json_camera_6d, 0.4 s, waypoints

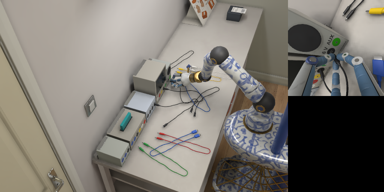R 196 -98 2077, -73 11 68, 51 75 43, 7, tips 0 -12 145, 9 5 145, -11 6 146. Base. Camera 2287, -8 -70 -71
{"arm": {"position": [0.196, -0.098, 2.077], "rotation": [0.462, -0.655, 0.598, 0.507, 0.748, 0.428], "gripper": 0.007, "thumb": [0.000, -0.012, 0.145], "index": [0.009, 0.005, 0.145], "middle": [-0.011, 0.006, 0.146]}, "base": [0.000, 0.000, 0.000]}

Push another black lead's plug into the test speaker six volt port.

{"arm": {"position": [0.187, -0.100, 2.080], "rotation": [0.466, -0.654, 0.596, 0.506, 0.750, 0.426], "gripper": 0.000, "thumb": [-0.001, -0.005, 0.142], "index": [-0.010, -0.001, 0.133], "middle": [0.011, -0.001, 0.133]}, "base": [0.000, 0.000, 0.000]}
